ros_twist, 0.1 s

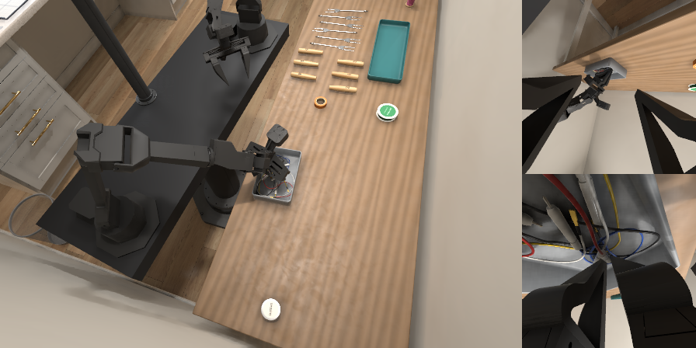R 439 -102 27, 19 56 -81, -95 33 1, 6. L 228 61 168, 57 -52 -63, 68 73 0, 66. Camera 653 -506 818, -28 38 -88, 90 42 -11

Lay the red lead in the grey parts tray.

right_twist: {linear: {x: -0.003, y: -0.002, z: -0.003}, angular: {x: -0.02, y: 0.02, z: 0.02}}
right_gripper: {position: 0.026}
left_twist: {linear: {x: 0.000, y: 0.000, z: 0.000}, angular: {x: 0.00, y: 0.00, z: 0.00}}
left_gripper: {position: 0.066}
